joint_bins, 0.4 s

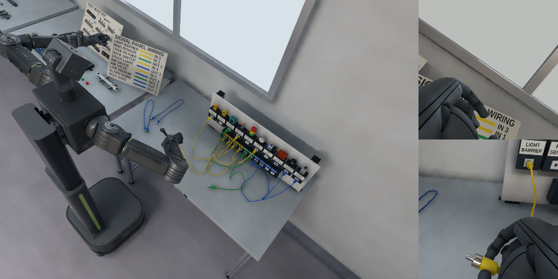R joints 59 68 -100 116 8 -29 122, 459 -197 88, 8 58 -81, 97 -22 -6, 3, tips 14 27 90, 17 47 92, 6 38 53, -8 36 47, -18 35 42. L joints 54 103 -67 113 22 6 150, 507 403 389, 55 -79 -26, -82 -57 0, 15, tips 14 -21 90, 14 -59 92, 5 -37 62, -9 -34 55, -18 -33 50. Torso joints 801. Base. Camera -231 -891 1390, 51 33 -79, 67 -74 13

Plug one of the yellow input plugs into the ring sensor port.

146 142 135 135 180 99 129 0 127 128 128 128 128 128 128 128 128 128 128 128 128 128 128 128 128 128 128 128 128 128 45 128 128 128 128 128 128 128 128 128 128 128 128 128 128 128 128 128 128 128
